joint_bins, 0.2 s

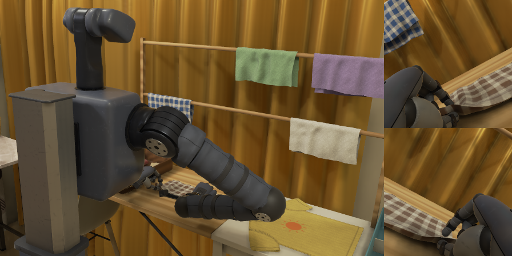R joints 32 52 -91 120 -49 -72 116, 462 -160 24, 65 14 -75, 76 -9 64, 0, tips 15 36 124, 16 58 125, 7 43 69, -10 42 60, -22 41 54. L joints 45 39 -100 113 -43 -67 114, 486 51 23, 60 -27 -75, -76 9 -64, 0, tips 15 -36 123, 16 -58 125, 7 -43 70, -10 -41 62, -21 -40 56. Torso joints 703. Base. Camera -715 -689 680, 86 43 -28, 46 -89 4

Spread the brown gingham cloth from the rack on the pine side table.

129 128 129 128 129 129 127 34 128 126 128 128 130 128 128 128 129 128 127 130 128 128 128 129 128 129 128 129 128 127 35 128 130 128 128 126 128 128 128 128 128 128 129 128 128 128 128 128 128 128
